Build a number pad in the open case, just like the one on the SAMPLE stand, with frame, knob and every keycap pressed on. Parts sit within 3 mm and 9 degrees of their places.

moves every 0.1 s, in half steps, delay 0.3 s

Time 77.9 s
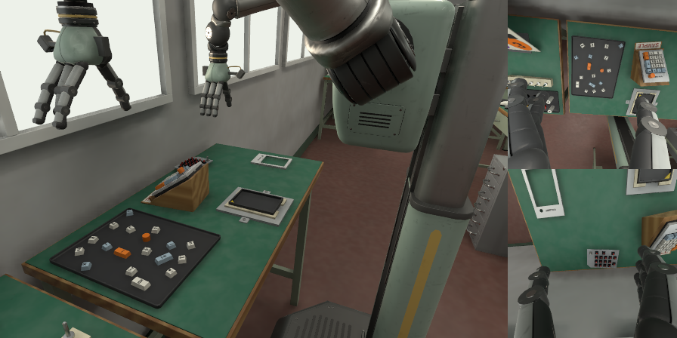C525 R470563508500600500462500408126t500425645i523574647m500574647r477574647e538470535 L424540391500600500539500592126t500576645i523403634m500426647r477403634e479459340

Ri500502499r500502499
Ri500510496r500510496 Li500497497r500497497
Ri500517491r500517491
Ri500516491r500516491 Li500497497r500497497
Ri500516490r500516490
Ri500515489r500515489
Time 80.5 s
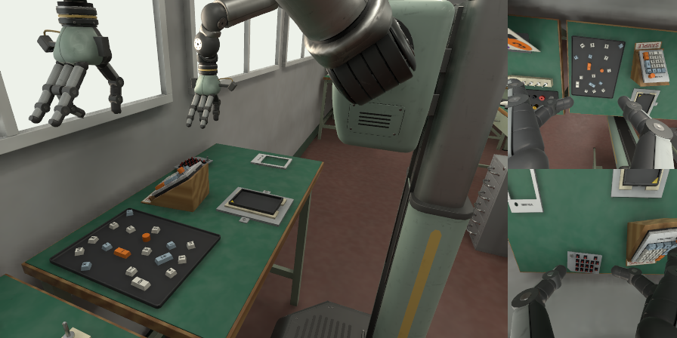C525 R464571493500600500470500404065t500451645i523602629m500534636r477602629e526474526 L424540391500600500539500592065t500549645i523401632m500466635r477401632e479459340

R487520486497406499500t500510492e477512476 Lt500491493m500504500
R486520489497406499500t500505500m500495499e476520478 Lt500492497
R488522493497406499500t500506502i500496503m500483493r500496503e476522478 Lt500493499
R487522497499408498500t500496501i500501500m500500499r500501500e476522478 Lt500494500
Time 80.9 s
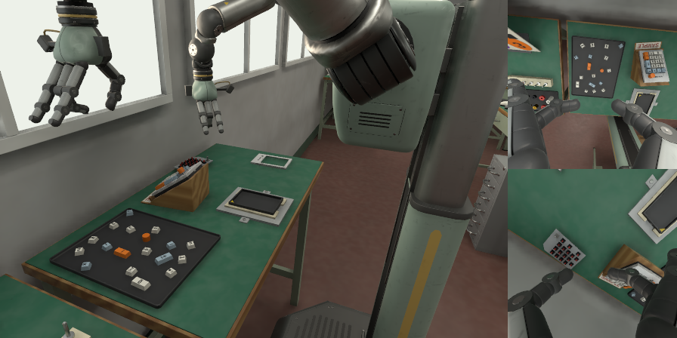C525 R460575488501600498545498411045t500465633i523602629m500528631r477602629e523472520 L424540391500600500539500592041t500535632i523401632m500476630r477401632e479459340

R487524500499406498500t500499498m500504501e473526477 Lt500497500m500502499
R486522503499406498500t500503497i500502499m500506502r500502499e477526480 Lt500492497i500498499m500512494r500499499
R487524504499406498500t500503499m500504502e478530482 Lt500499500i500496497m500500501r500497497
R487522509499408498500m500502501e480532487 Lt500498500m500502500
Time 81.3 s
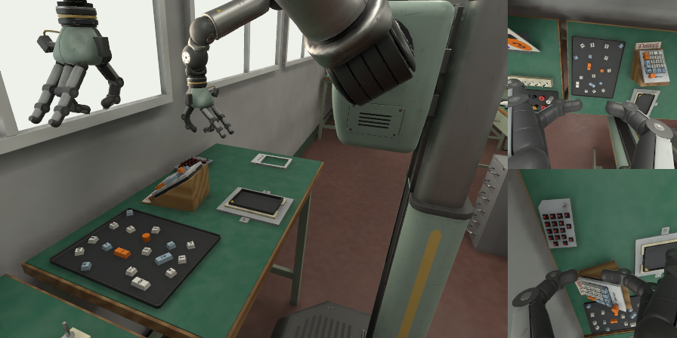C525 R457580487504600499592496461029t500471631i523601631m500518627r477601631e518476515 L424540391500600500539500592029t500526628i523401632m500479630r477401632e479459340

R488522512501406497500t500501500e481534489 Lt500500502m500494503r500497498
R489520514502406499500e486524489
R490520516502406499500e488520490 Li500498498r500496496
R492518515502408499500e491520495
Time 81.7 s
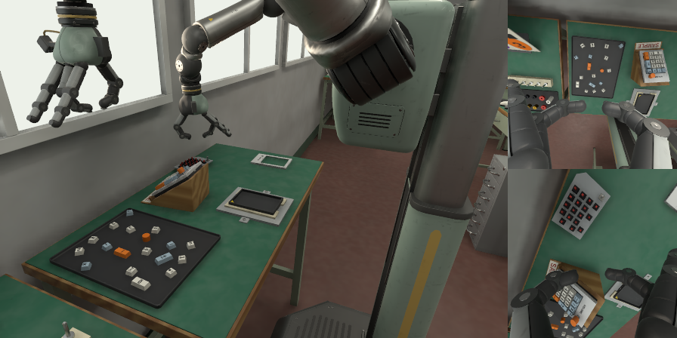C525 R453586488506600501595494530035t500472629i523603629m500525630r477603629e514481512 L424540391500600500539500592021t500522628i523399630m500483629r477402633e479459340

R493520517502406499500e493526504
R493518521502406499500e497520508
R494518523502408499500e498518510
R494516523502418499500e501508506
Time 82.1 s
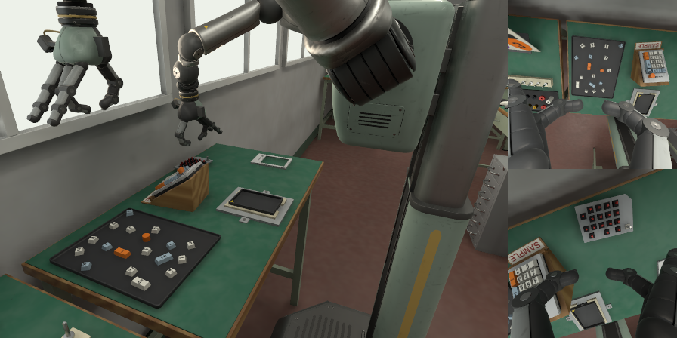C525 R451590490504600506560493579036t500472629i523603629m500526631r477603629e512486511 L424540391500600500539500592024t500522629i523399631m500480630r477399631e479459340

R495516522500434500500e503502505
R495516522500460500500
R494514525
R494516525
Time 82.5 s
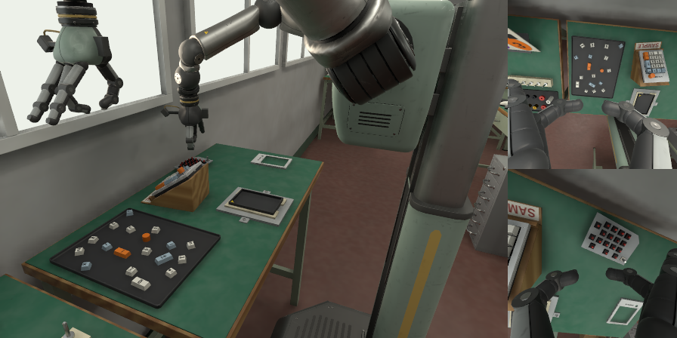C525 R448595495499600509489491599036t500472629i523603629m500526631r477603629e512489513 L424540391500600500539500592025t500522629i523399631m500480630r477397629e479459340

R497516526
R496514524
R496514524
R498516523
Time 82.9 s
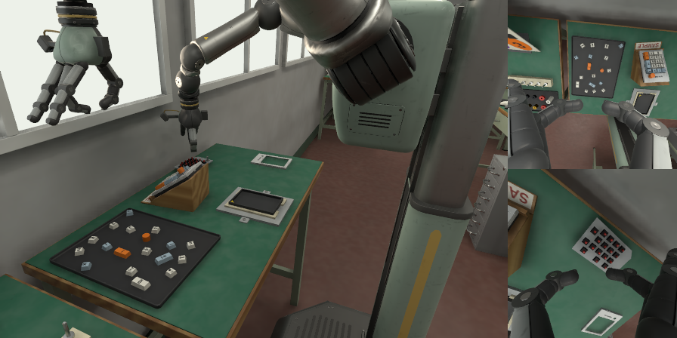C525 R446598500498600508472491596036t500472629i523603629m500526631r477603629e512490514 L424540391500600500539500592025t500522629i523399631m500480630r477397629e479459340

R499516525
R499516521
R498514519
R502512513
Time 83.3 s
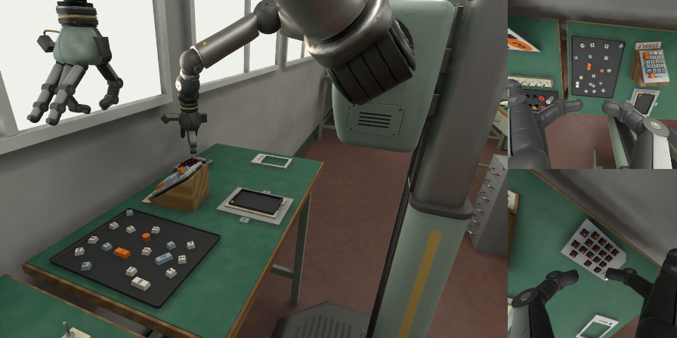C525 R445602505498600508472491596036t500472629i523603629m500526631r477603629e511493515 L424540391500600500539500592025t500522629i523399631m500480630r477397629e479459340

R503508505
hold
hold
hold
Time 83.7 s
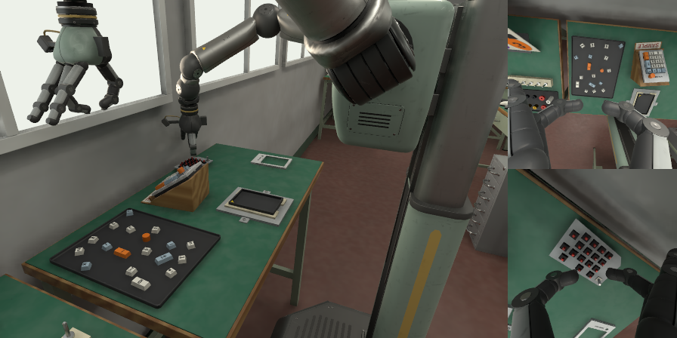C525 R444606509498600508472491596036t500472629i523603629m500526631r477603629e511496516 L424540391500600500539500592025t500522629i523399631m500480630r477397629e479459340

hold
hold
R504496500 L507496501
hold
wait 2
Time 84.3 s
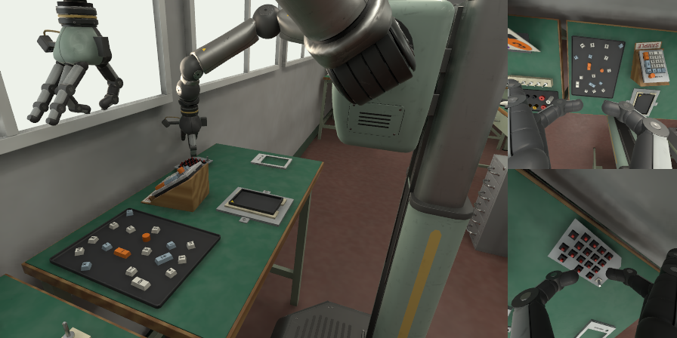C525 R444606509498600508472491596036t500472629i523603629m500526631r477603629e511496516 L424540391500600500539500592025t500522629i523399631m500480630r477397629e479459340

hold
R507518501 L503498501
R510536502
R510540502
R504534500
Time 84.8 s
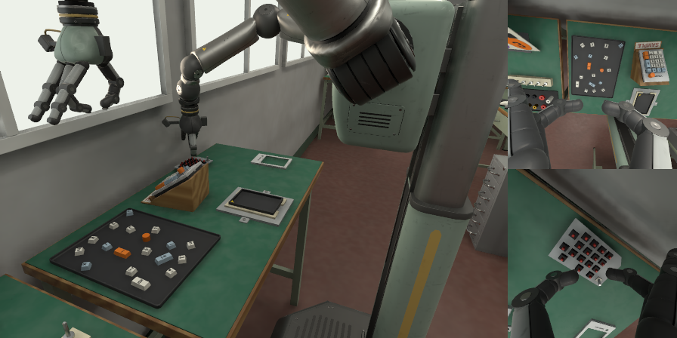C525 R444606509498600508472491596036t500472629i523603629m500526631r477603629e511496516 L424540391500600500539500592025t500522629i523399631m500480630r477397629e480459340

R502524499
R503518501
hold
hold
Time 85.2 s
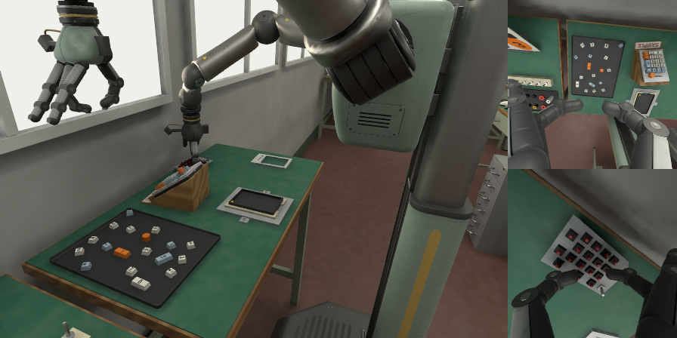C525 R445614509498600508473491596036t500472629i523603629m500526631r477603629e510501516 L424540391500600500539500592025t500522629i523399631m500480630r477397629e480459340

R503500501
Rt500504500m500496500
Rt500505500m500495500
Rm500495500
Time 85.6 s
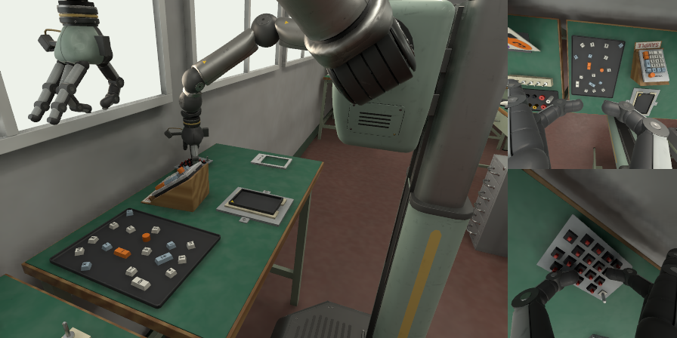C525 R445616510498600508472491596036t500472629i523603629m500526631r477603629e510503515 L424540391500600500539500592025t500522629i523399631m500480630r477397629e480459340

Rt500499500m500495500
Rm500495500
Rm500495500
Rm500495500
Rt500503499m500497498
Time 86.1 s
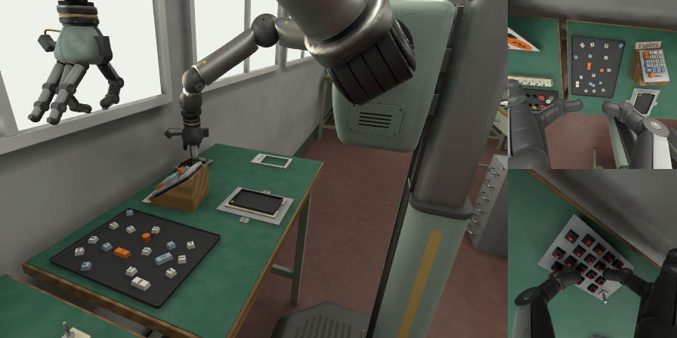C525 R445616509498600508472491596027t500475629i523603629m500520631r477603629e510503516 L424540391500600500539500592025t500522629i523399631m500480630r477397629e480459340

Rt500505499i500498502m500495497r500498502
Rt500507499i500497503m500493497r500497503
Rt500506498i500496504m500492496r500496504
Rt500506498i500496503m500490496r500496503
Rt500506498i500496503m500489495r500496503
Rt500507497i500497502m500488494r500497502
Ri500499501r500499501
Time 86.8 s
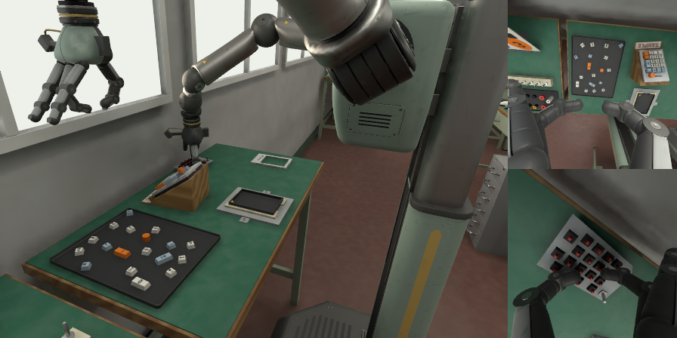C525 R445616509498600508472491596026t500475629i523600632m500519631r477600632e510503515 L424540391500600500539500592025t500522629i523399631m500480630r477397629e480459340

Rt500508497m500487493
Ri500501499m500486493r500501499
Rt500509496m500485492
R503496501t500510496
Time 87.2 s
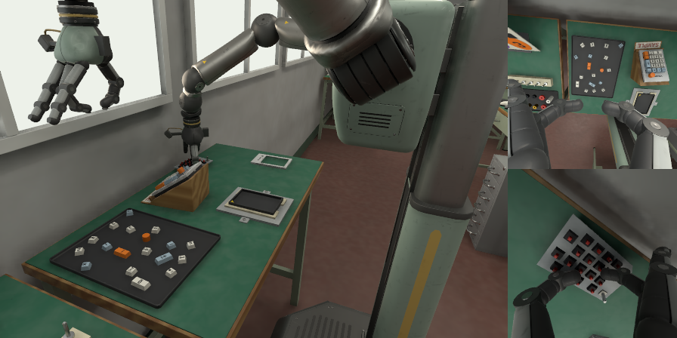C525 R445616509498600508472491596026t500475629i523592638m500519631r477592638e510503515 L424540391500600500539500592025t500522629i523399631m500480630r477397629e480459340

R503494501i500497502m500484491r500497502
R503490501t500511495i500495503m500483490r500495503
R504486500t500508497i500494504m500487494r500494504
R506482499501502502500t500506497i500494503m500490495r500494503
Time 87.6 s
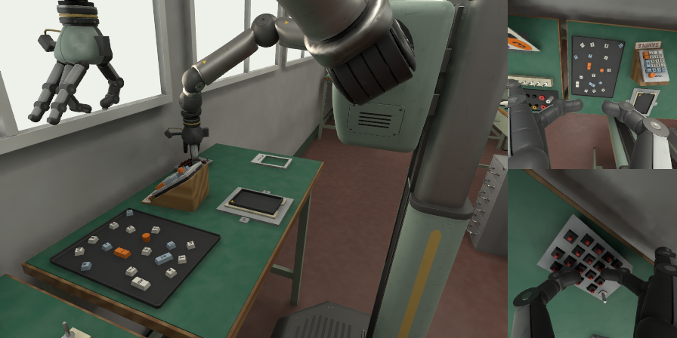C525 R445616509498600508472491596026t500475629i523592638m500519631r477592638e510502516 L424540391500600500539500592025t500522629i523399631m500480630r477397629e480459340

R512480497500516500500i500495503r500495503
R522478491500538500500t500507497i500496502m500489495r500496502e507504514
R533476486500558500500t500508496i500495502m500487493r500495502e513510527
R542478482500568500500t500509495m500485492e512512525
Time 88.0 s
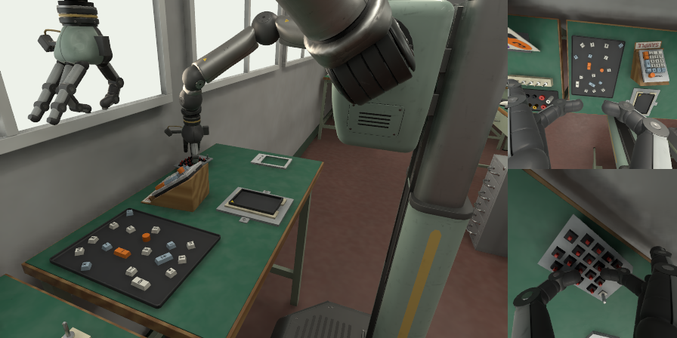C525 R446614509497600509473491596025t500475630i523587641m500518631r477587641e511501516 L424540391500600500539500592025t500522629i523399631m500480630r477397629e480459340

R543482479500570500500t500511495i500496502m500484491r500496502e510510520
R544484476500572500500t500512494i500497501m500482490r500497501e509510518
R546486475500574500500t500513494m500480489e511502517
R547490473500574500500e509502513
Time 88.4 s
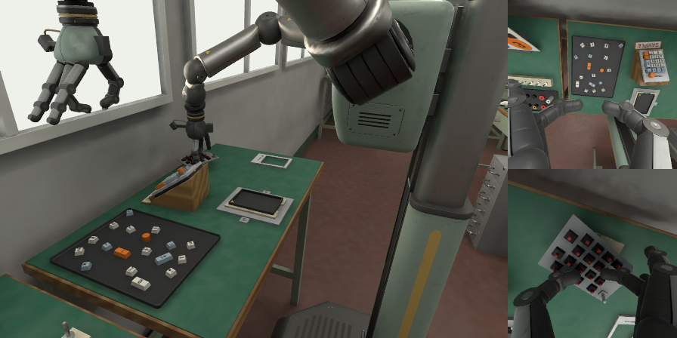C525 R452609507501600509511491599025t500475629i523580644m500518631r477581644e513501521 L424540391500600500539500592025t500522629i523399631m500480630r477397629e480459340

R544490472500574500500
R541488471500574500500t500513493e509504513
R543492470500572500500e507504510
R543492470500572500500e510490511
